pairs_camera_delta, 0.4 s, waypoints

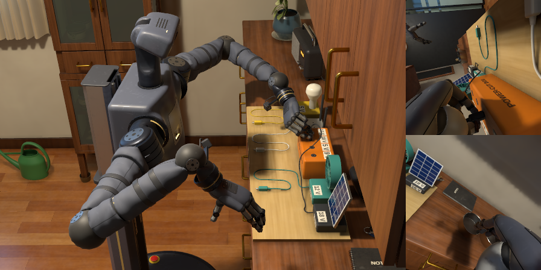R 86 214 1457, 5 82 56, 99 6 -16, 96, tips 15 -12 123, 21 106 124, 4 106 125, -13 107 122, -28 104 102. L 367 -2 1990, 77 64 -2, 45 -52 73, 0, tips 11 -38 123, 15 -60 126, 7 -45 63, -10 -43 56, -22 -42 51. Base. Camera 2130, -4 -83 -56

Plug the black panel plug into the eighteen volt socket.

R: position x=+3 y=+0 z=+1 rotation rx=+0.0 ry=-0.1 rz=+0.1 thumb thumb_x=+0 thumb_y=+0 thumb_z=+0 | L: position x=+0 y=-3 z=-4 rotation rx=+0.8 ry=-0.6 rz=+0.5 thumb thumb_x=+5 thumb_y=-12 thumb_z=-4 index index_x=+2 index_y=+17 index_z=-6 middle middle_x=+0 middle_y=+0 middle_z=+1 ring ring_x=+0 ring_y=+0 ring_z=+0 little little_x=+1 little_y=+0 little_z=+0 | base forward=+0 left=+0 turn_left=+0.0
